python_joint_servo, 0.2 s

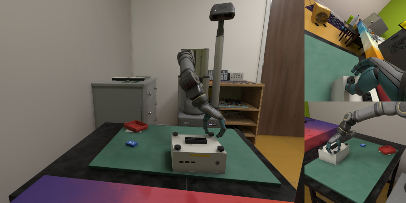R joints 26 35 28 84 22 48 -76, 564 47 763, 0 0 -100, 54 84 0, 32, tips 13 17 104, 20 61 105, 6 62 105. Torso joints 337. Base. Camera 1182 -65 1010, -96 -19 -21, -20 98 0
arm.servo_j([0.462, 0.616, 0.492, 1.472, 0.390, 0.839, -1.320])
arm.gripper.move(0.032)
arm.move_thumb(0.013, 0.017, 0.104)
arm.move_index(0.020, 0.061, 0.105)
arm.move_middle(0.006, 0.062, 0.105)
torso.move(0.337)
base.move(0.000, 0.000, 0.000)

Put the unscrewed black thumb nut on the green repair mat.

arm.servo_j([0.480, 0.609, 0.495, 1.490, 0.397, 0.838, -1.338])
arm.gripper.move(0.021)
arm.move_thumb(0.013, 0.025, 0.104)
arm.move_index(0.020, 0.057, 0.105)
arm.move_middle(0.006, 0.054, 0.105)
